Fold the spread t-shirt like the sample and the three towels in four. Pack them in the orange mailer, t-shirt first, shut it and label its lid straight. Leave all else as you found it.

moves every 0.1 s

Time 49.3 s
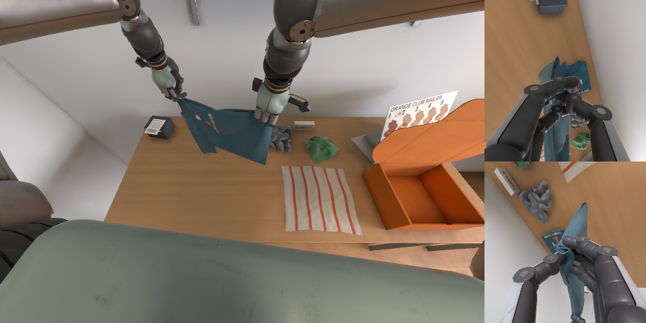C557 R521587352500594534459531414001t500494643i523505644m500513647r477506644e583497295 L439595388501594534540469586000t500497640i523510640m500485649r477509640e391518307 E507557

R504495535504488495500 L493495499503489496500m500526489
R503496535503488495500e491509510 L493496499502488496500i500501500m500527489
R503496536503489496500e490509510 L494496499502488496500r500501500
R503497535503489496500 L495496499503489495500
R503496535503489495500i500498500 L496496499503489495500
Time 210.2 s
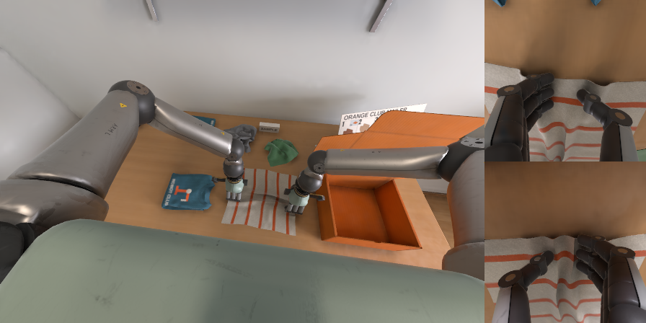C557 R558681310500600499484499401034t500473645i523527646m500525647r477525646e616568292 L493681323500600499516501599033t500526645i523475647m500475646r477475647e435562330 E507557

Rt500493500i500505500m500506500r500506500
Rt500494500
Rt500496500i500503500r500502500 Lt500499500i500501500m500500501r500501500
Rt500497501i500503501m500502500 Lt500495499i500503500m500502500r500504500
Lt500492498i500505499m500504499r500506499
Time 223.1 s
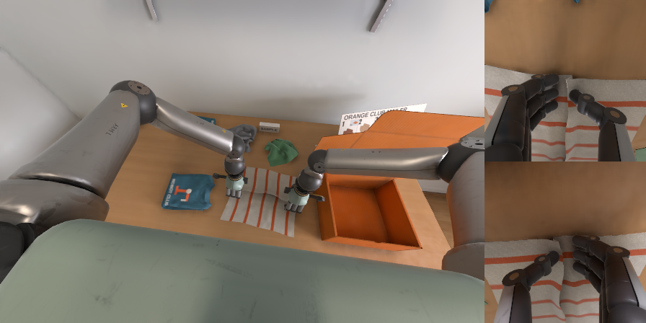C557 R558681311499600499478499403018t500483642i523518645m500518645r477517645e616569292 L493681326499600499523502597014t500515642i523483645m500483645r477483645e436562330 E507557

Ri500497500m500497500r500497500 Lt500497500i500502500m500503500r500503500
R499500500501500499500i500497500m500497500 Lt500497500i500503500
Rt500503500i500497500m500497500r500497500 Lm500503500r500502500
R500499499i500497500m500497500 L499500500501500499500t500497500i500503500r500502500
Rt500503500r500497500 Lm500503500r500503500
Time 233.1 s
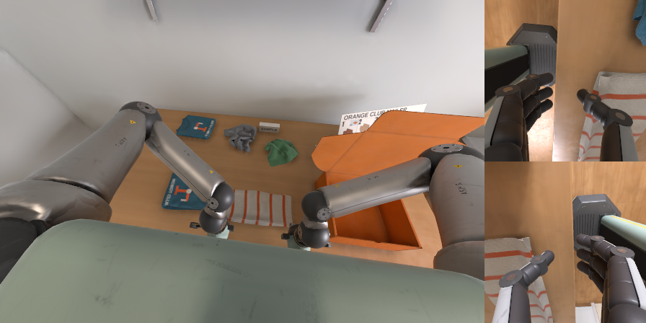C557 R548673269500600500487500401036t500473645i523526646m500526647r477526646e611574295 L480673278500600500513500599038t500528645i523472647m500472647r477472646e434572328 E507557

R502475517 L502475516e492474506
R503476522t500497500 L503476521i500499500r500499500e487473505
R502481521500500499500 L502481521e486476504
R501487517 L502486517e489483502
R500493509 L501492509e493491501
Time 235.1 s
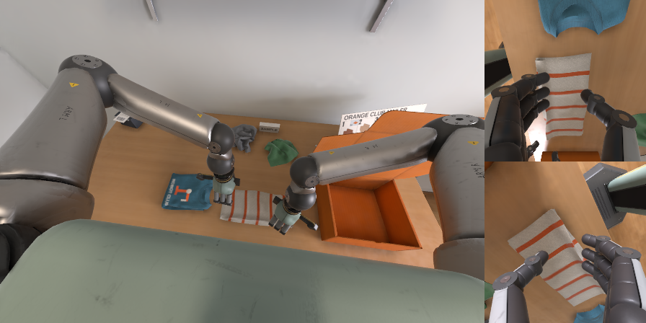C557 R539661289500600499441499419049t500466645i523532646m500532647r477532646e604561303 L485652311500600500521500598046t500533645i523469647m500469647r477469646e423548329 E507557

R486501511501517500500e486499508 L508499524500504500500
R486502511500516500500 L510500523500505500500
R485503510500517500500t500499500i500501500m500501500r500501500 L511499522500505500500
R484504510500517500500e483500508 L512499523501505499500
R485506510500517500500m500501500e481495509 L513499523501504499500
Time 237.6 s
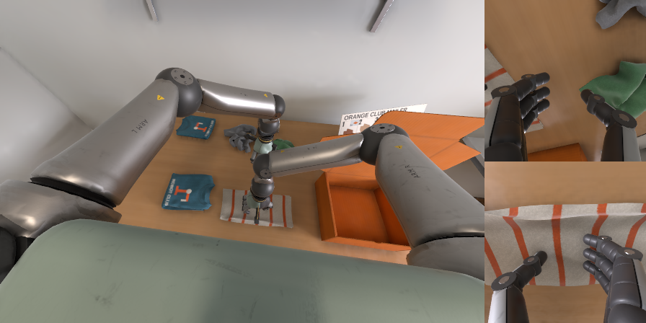C557 R517680305499600500400499507053t500464645i523534646m500535647r477534646e582575309 L524661357500600500553500585046t500533645i523469647m500469647r477469646e465554328 E507557

R500504499
R499503499
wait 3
Rt500501500m500499500
Rt500505499i500498500m500497499r500498500
Rt500509499i500496500m500495500r500496500
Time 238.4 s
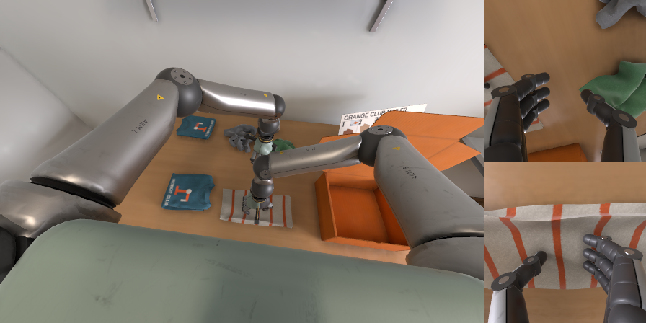C557 R517681305499600500400499507052t500464645i523534646m500534646r477534646e582576309 L524661357500600500553500585046t500533645i523469647m500469647r477469646e465554328 E507557

Rt500510499i500495500r500495500
Rt500509499i500495500m500495500r500494500
R500500499t500507499i500494500m500495500r500494500
Rt500506499i500494499m500494499r500494499
Rt500503500i500496500r500496500
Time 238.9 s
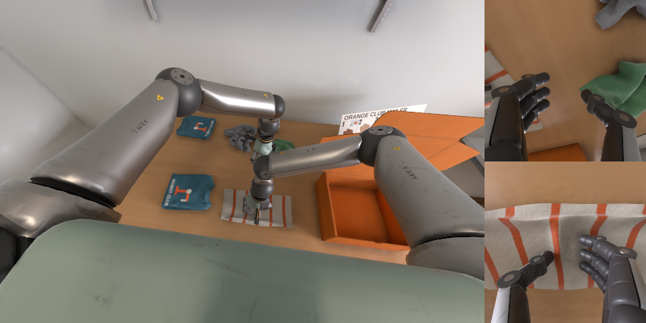C557 R517681305499600500400499507034t500475643i523527646m500527646r477528646e582576309 L524661357500600500553500585046t500533645i523469647m500469647r477469646e465554328 E507557

Rm500497500
Rt500499500m500500501
Rt500496502i500500501r500500501
hold
Rt500499501i500499500m500499500r500499500
hold
Rt500506498i500497499m500497499r500497499
Rt500509498i500495499m500495499r500495499
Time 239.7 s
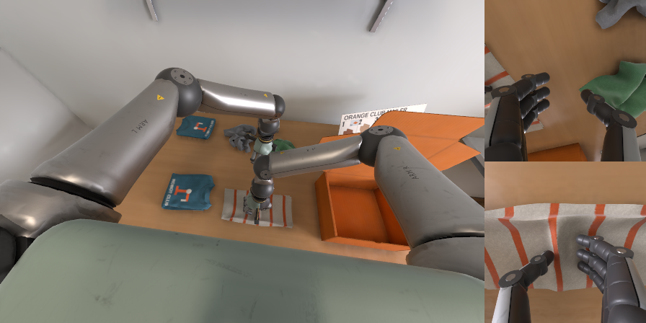C557 R517681305499600500400499507030t500476644i523524646m500523646r477525646e582576309 L524661357500600500553500585046t500533645i523469647m500469647r477469646e465554328 E507557

Rt500509497r500495499
Rt500507498i500496499m500496499r500495499
Rt500506499i500496500m500496500r500496500
hold
Rt500504500i500497500m500497500r500497500
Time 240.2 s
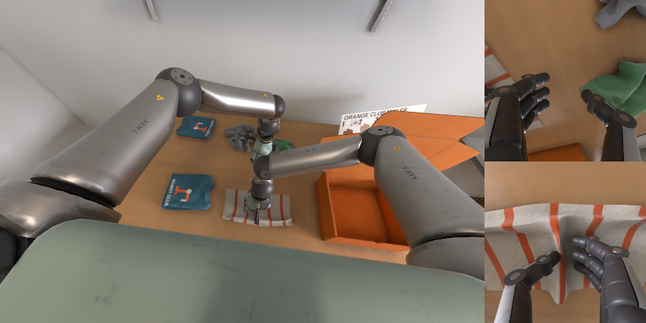C557 R517681305499600500400499507016t500484642i523518646m500518646r477520646e582576309 L524661357500600500553500585046t500533645i523469647m500469647r477469646e465554328 E507557

Rt500503500i500497500m500497500r500496500
Rt500503499i500497499m500497499
Rt500503499i500497499m500497499r500496499
Rt500503500i500497500m500497500
R500499499
Rt500502500i500498500m500498500r500498500
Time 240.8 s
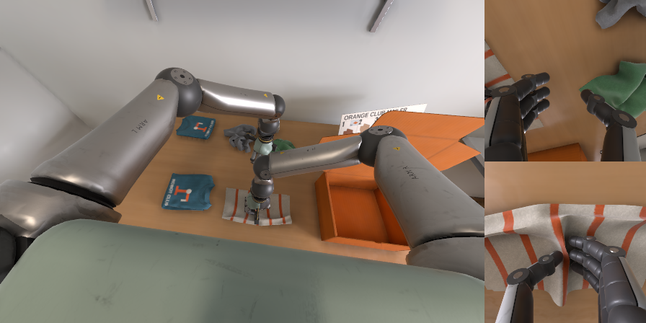C557 R517681305499600500400499507008t500488642i523514645m500514645r477515645e582576309 L524661357500600500553500585046t500533645i523469647m500469647r477469646e465554328 E507557

R499498499501500499500t500503500i500498500m500497500r500498501
Ri500497499r500497500
R499499499500500500500
Rt500503500i500497500m500498500r500497500
Rt500503499m500498500
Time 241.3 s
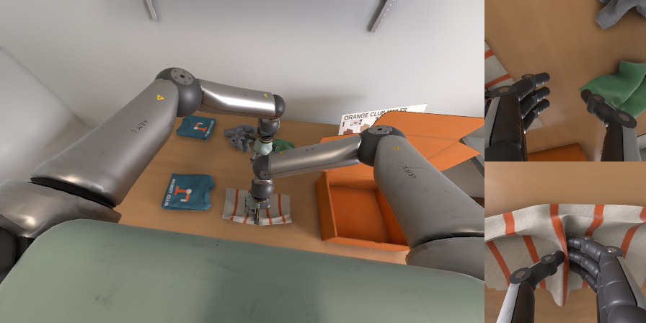C557 R517681305500600500400500507002t500492642i523511645m500511645r477511645e581576309 L524661357500600500553500585046t500533645i523469647m500469647r477469646e465554328 E507557

Ri500498500m500498500r500498500
Rt500503499i500497499m500497499r500498499
R499498499
R499497499i500498500r500498500
R500497499
R500498499
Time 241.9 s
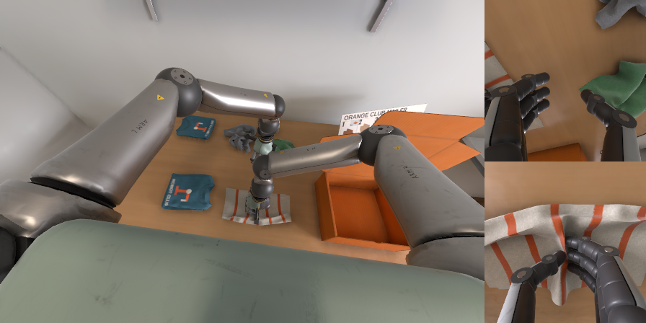C557 R517680305499600500400499507000t500493642i523508645m500510645r477509645e581575309 L524661357500600500553500585046t500533645i523469647m500469647r477469646e465554328 E507557

Rt500503499i500499500m500497499
Rr500499500
Rm500496499
Ri500499500
R500497499t500503499e498495502
R500494499
R499492499t500504499r500499500
R500490499i500499500
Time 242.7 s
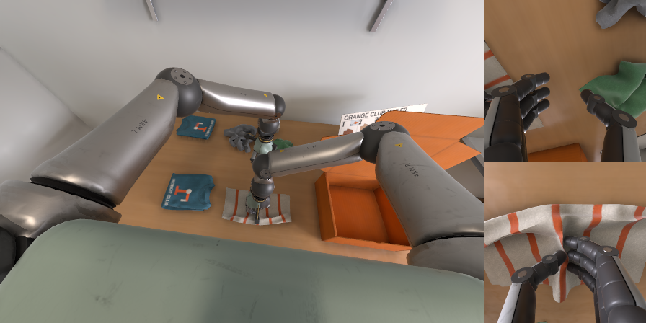C557 R517678305499600500400499507000t500493642i523507645m500510646r477508645e581573310 L524661357500600500553500585046t500533645i523469647m500469647r477469646e465554328 E507557

R500489499500500499500
R500488499m500495499
R499488500i500499500r500499500
R500490500t500504499
R500492499t500505498m500494498
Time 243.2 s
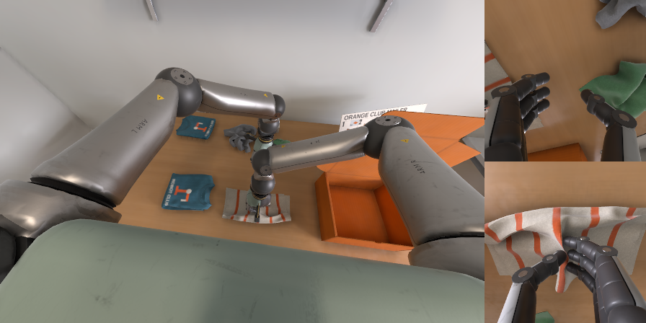C557 R517672305500600500400500507000t500493643i523506645m500510646r477507645e582570310 L524661357500600500553500585046t500533645i523469647m500469647r477469646e465554328 E507557

R499494499i500499499
Ri500498500r500499500
hold
R500499499i500499500
Rt500505498
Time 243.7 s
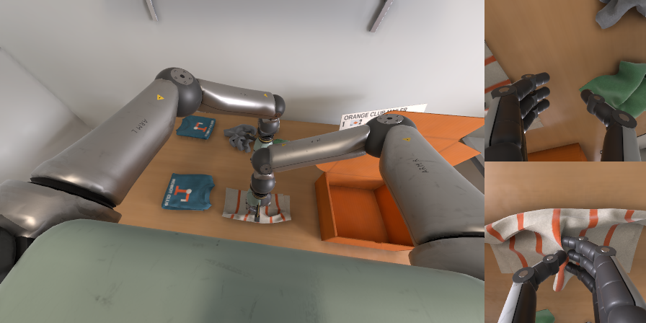C557 R517671305500600500400500507000t500493643i523505645m500510646r477506645e582569311 L524661357500600500553500585046t500533645i523469647m500469647r477469646e465554328 E507557

Rm500493498
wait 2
Ri500499500r500499500
hold
Rt500506498
hold
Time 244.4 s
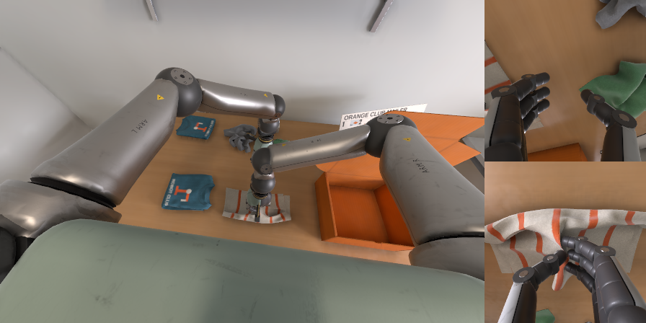C557 R517671305500600500400500507000t500493643i523504645m500510647r477505645e582569311 L524661357500600500553500585046t500533645i523469647m500469647r477469646e465554328 E507557

hold
Rm500492498r500499500
hold
Rt500506497
Ri500499500
hold
R499502498t500507497
R499507498
R499512498r500499500
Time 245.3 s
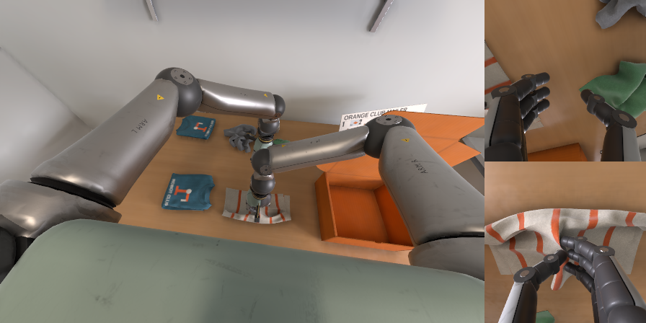C557 R517673305500600500400500507000t500494644i523503645m500510648r477504645e581570310 L524661357500600500553500585046t500533645i523469647m500469647r477469646e465554328 E507557

R499514497i500499500m500491497
R499514496
R500512497
R500509498t500506498m500492497
R499506498t500501499i500503500m500495498r500503500
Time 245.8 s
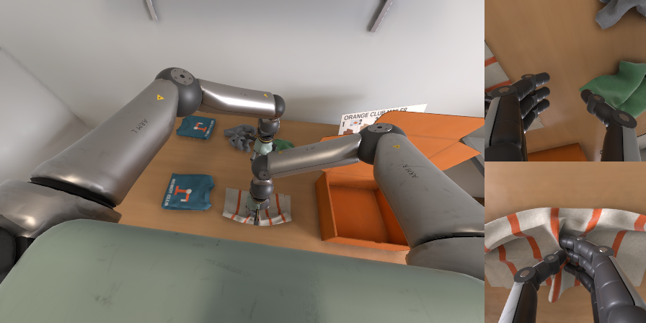C557 R517680304500600500400500507000t500494644i523503645m500511648r477503645e581575309 L524661357500600500553500585046t500533645i523469647m500469647r477469646e465554328 E507557

R499504499500500501500t500496500i500507501m500499498r500506501
R500503499500500502500t500491501i500510502m500503499r500510502
Rt500494501i500506501m500500499r500505501
Rt500492502i500506501m500503500r500506501
Rt500496501
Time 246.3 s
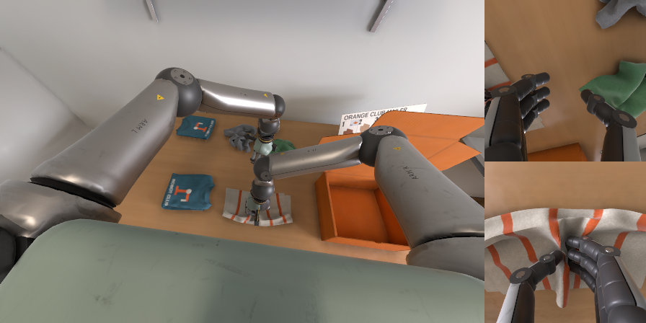C557 R516681304498600500400498507007t500487645i523511646m500512646r477511646e582576309 L524661357500600500553500585046t500533645i523469647m500469647r477469646e465554328 E507557

Rt500494500i500506500m500506500r500507500
Rt500497500i500503500m500503500r500504500
Rt500493500i500505500m500505500r500507500
Rt500497500i500502500m500502500r500502500
Rt500493500i500505500m500505500r500505500
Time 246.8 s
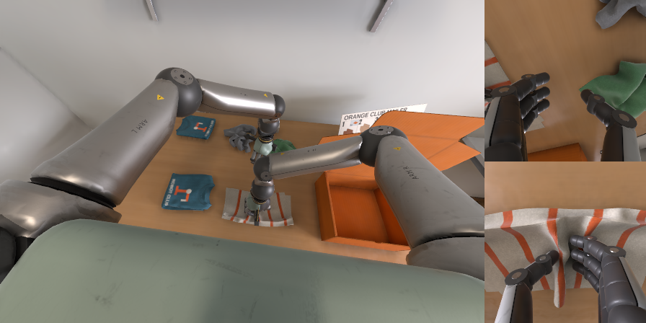C557 R517681304499600500400499507018t500481645i523517647m500517646r477518646e582576309 L524661357500600500553500585046t500533645i523469647m500469647r477469646e465554328 E507557

Rt500495500i500503500m500503500r500502500
Rt500492500i500506500m500506500r500505500
Rt500489500i500508500m500508500r500507500
R499499499500500499500t500488500i500508500m500508500r500508500
Rt500490499
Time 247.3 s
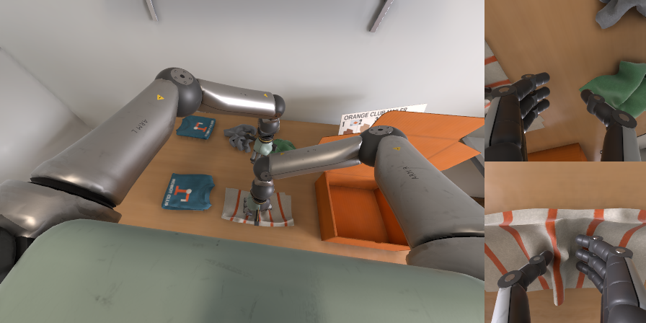C557 R516681304499600500400499507036t500471645i523525646m500525646r477524646e581576309 L524661357500600500553500585046t500533645i523469647m500469647r477469646e465554328 E507557

Rt500496500
Ri500504500m500504500r500504500
Rr500504500
Rt500498500i500506500m500506500r500506500
hold
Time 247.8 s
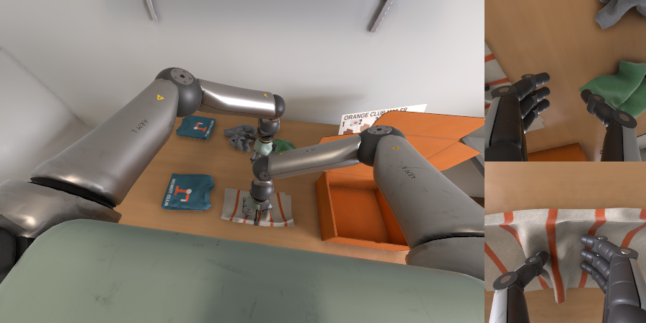C557 R516681304499600500400499507046t500467645i523530647m500530646r477530646e581576309 L524661357500600500553500585046t500533645i523469647m500469647r477469646e465554328 E507557

hold
hold
Rt500497500i500503500m500503500r500504500
R500500499i500503500m500503500
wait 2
Rt500496500i500503500m500504500r500503500
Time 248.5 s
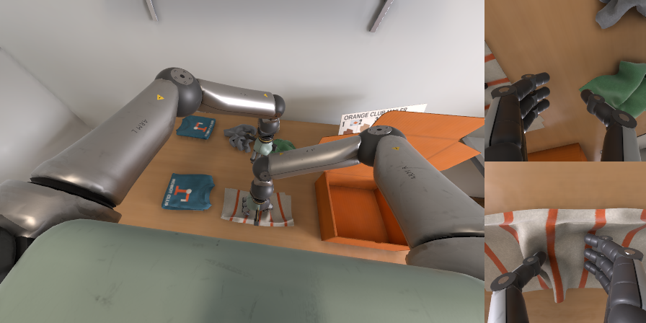C557 R516681304499600500400499507055t500463645i523536646m500535646r477536646e581576309 L524661357500600500553500585046t500533645i523469647m500469647r477469646e465554328 E507557

Ri500504500m500504500r500504500
hold
Rt500497500
Rt500496500i500503500m500503500r500502500
Rt500494500i500504500m500504500r500503500
